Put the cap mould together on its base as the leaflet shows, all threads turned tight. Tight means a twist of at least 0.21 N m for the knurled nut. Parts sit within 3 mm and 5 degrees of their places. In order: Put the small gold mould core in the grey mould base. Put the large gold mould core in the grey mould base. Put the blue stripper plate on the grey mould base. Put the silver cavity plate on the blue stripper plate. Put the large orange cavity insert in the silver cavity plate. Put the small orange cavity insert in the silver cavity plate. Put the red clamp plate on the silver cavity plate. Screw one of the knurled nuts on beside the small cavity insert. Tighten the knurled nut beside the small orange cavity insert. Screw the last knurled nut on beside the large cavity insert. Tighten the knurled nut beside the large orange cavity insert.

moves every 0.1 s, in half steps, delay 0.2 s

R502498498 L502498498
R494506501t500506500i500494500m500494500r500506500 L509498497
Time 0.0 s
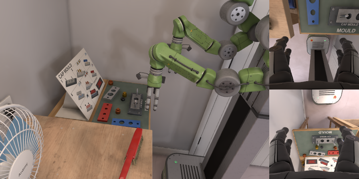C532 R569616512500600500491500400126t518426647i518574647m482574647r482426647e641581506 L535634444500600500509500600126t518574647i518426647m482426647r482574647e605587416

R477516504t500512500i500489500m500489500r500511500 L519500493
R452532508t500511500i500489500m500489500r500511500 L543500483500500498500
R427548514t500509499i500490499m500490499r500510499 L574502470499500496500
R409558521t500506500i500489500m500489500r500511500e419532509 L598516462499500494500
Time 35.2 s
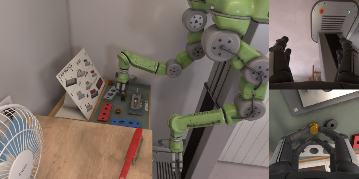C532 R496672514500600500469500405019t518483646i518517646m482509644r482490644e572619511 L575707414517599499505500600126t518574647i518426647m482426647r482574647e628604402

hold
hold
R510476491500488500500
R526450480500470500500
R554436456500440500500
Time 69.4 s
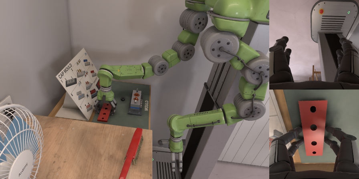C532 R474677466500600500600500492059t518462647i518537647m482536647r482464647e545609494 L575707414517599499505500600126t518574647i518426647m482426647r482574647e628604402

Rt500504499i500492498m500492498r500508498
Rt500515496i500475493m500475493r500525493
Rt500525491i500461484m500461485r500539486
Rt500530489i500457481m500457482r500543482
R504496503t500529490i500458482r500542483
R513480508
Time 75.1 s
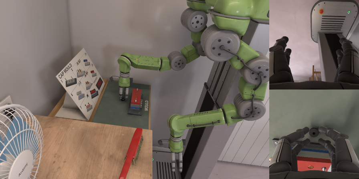C532 R498671501500600500492500600023t518481646i518519646m482519647r482480647e574605509 L575707414517599499505500600126t518574647i518426647m482426647r482574647e628604402

R500514500t500504500i500495500m500495500r500505500
R502526502i500495500r500505500
R504524503t500504500i500495500m500495500r500505500
R502514500t500504500i500495500m500495500r500505500
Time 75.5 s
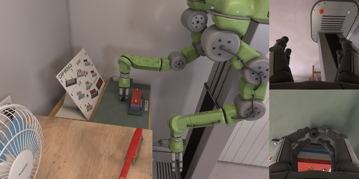C532 R498673501500600500492500600017t518483646i518517647m482516647r482483647e574606509 L575707414517599499505500600126t518574647i518426647m482426647r482574647e628604402

Rt500504500i500495500m500495500r500505500
Rt500499500i500495500m500495500r500505500
Ri500500499m500495500r500505500
Ri500501500m500499500r500506500
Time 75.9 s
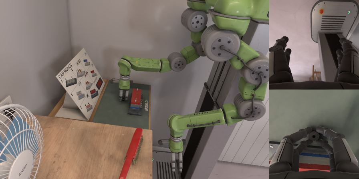C532 R498676501500600500492500600009t518487646i518512647m482511647r482488647e574607509 L575707414517599499505500600126t518574647i518426647m482426647r482574647e628604402

Rr500507499
Rt500503499i500493498m500494497r500506497
Rt500506498i500489496m500491496r500507495
Rr500506496
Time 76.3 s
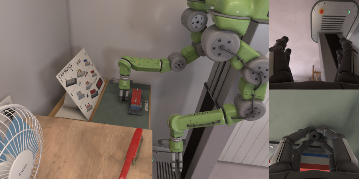C532 R498676501500600500492500600012t518485646i518513647m482510647r482492648e575607509 L575707414517599499505500600126t518574647i518426647m482426647r482574647e628604402

Ri500492497r500507496
Rt500502500i500494498m500495499r500506498
Ri500495498m500496498r500505498
hold
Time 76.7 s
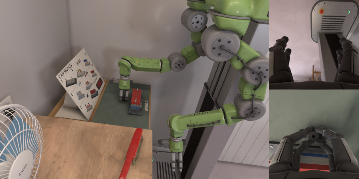C532 R498676501500600500492500600006t519487646i518510646m482507646r482492646e575607509 L575707414517599499505500600126t518574647i518426647m482426647r482574647e628604402

R500496500m500496498
R500482500
R503460496500496500500
R517420483500480500500
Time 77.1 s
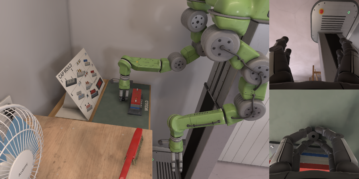C532 R498675501500600500492500600007t519487646i518510646m482507646r482492646e575607509 L575707414517599499505500600126t518574647i518426647m482426647r482574647e628604402

R531388463500460500500e522474500
R551396440500436500500t500504498i500493497m500495498r500507497e530486501
R564430422500418498500i500492497m500494498r500508497e534496502
R569472418500414498500
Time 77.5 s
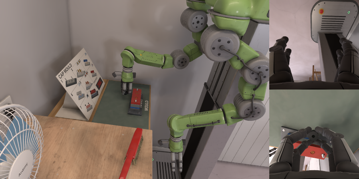C532 R503657496499600500472500596007t519487646i518510646m482507646r482492646e578602509 L575707414517599499505500600126t518574647i518426647m482426647r482574647e628604402

R561502427500420498500
R543518450498442498500m500493497
R523520471498468498500
R510514488498486498500
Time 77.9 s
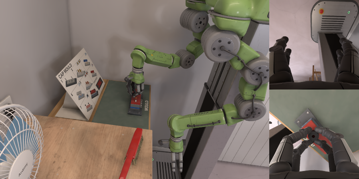C532 R516653480499600501424499565006t519487646i518509646m482507646r482492646e585602510 L575707414517599499505500600126t518574647i518426647m482426647r482574647e628604402

hold
Rt500502499i500495498m500496498r500506498
hold
Rt500503499i500494498m500495498
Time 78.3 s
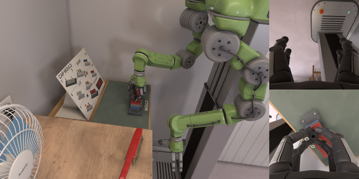C532 R518655477500600500418500557006t519487646i518509646m482507646r482492646e586602511 L575707414517599499505500600126t518574647i518426647m482426647r482574647e628604402

R500502502i500493498m500494498r500508497
R497506504
R497512504i500493497
R500514502500508500500
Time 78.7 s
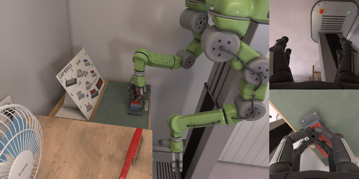C532 R518655478500600500418500557006t519487646i518509647m482507646r482492647e586602511 L575707414517599499505500600126t518574647i518426647m482426647r482574647e628604402

R500510500500548500500
R500504500500592500500
R500502500500612500500
R500502500500618500500t499505498i500493497m500493497r500509496
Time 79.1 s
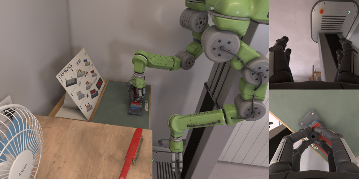C532 R518658478500600500433500575005t519487646i518508646m482506646r482492647e586604511 L575707414517599499505500600126t518574647i518426647m482426647r482574647e628604402

R498500500500618500500i500492497m500492497
R496500499500618500500t499506498i500491496m500491496r500510495
R496500501502618500500
R496500501502618500500
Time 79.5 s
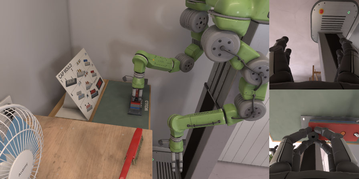C532 R518658478500600499513500599004t519487646i518508646m482506646r482492646e586608511 L575707414517599499505500600126t518574647i518426647m482426647r482574647e628604402

R496500501500618500500r500510496
R495500503500616500500
R495500503500618500500
R493500505502618500500
